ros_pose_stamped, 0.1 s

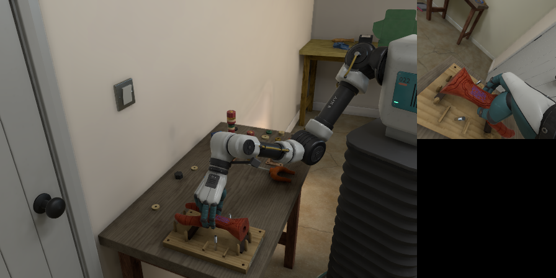R 605 -239 86, 4 -2 -100, 89 46 3, 38, tips 15 20 124, 23 71 125, 7 74 125, -10 43 56, -22 42 51. Base. Camera 1091 422 755, -52 -73 -44, -80 60 -4
pose: {position: {x: 0.6053, y: -0.2389, z: 0.0860}, orientation: {x: 0.519, y: 0.855, z: 0.002, w: 0.022}}
gripper: {position: 0.0381}
thumb: {thumb_x: 0.0152, thumb_y: 0.0197, thumb_z: 0.1243}
index: {index_x: 0.0229, index_y: 0.0712, index_z: 0.1254}
middle: {middle_x: 0.0065, middle_y: 0.0744, middle_z: 0.1248}
ring: {ring_x: -0.0100, ring_y: 0.0430, ring_z: 0.0560}
little: {little_x: -0.0220, little_y: 0.0423, little_z: 0.0509}
base: {forward: 0.0000, left: 0.0000, turn_left: 0.000}

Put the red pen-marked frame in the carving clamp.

pose: {position: {x: 0.6060, y: -0.2389, z: 0.0811}, orientation: {x: 0.519, y: 0.855, z: 0.002, w: 0.022}}
gripper: {position: 0.0236}
thumb: {thumb_x: 0.0191, thumb_y: 0.0619, thumb_z: 0.1072}
index: {index_x: 0.0207, index_y: 0.0472, index_z: 0.1174}
middle: {middle_x: 0.0056, middle_y: 0.0531, middle_z: 0.1169}
ring: {ring_x: -0.0101, ring_y: 0.0432, ring_z: 0.0560}
little: {little_x: -0.0217, little_y: 0.0423, little_z: 0.0508}
base: {forward: 0.0001, left: 0.0001, turn_left: 0.000}
